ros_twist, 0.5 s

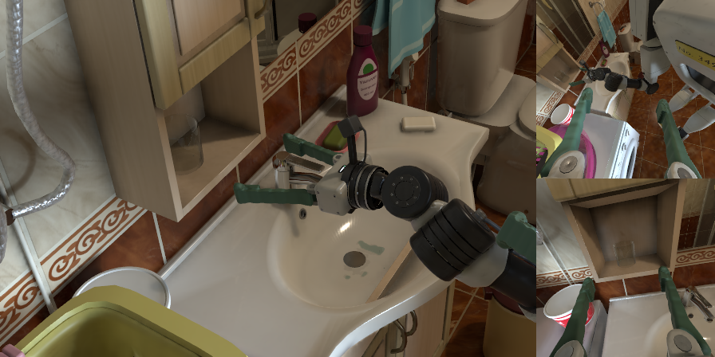R 556 -524 309, 69 -70 -17, -71 -71 0, 124. L 364 -13 543, -26 -78 -57, -76 53 -38, 124. Camera 692 387 1045, -11 -76 -64, -98 21 -8

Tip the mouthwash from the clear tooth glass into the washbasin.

finished: true
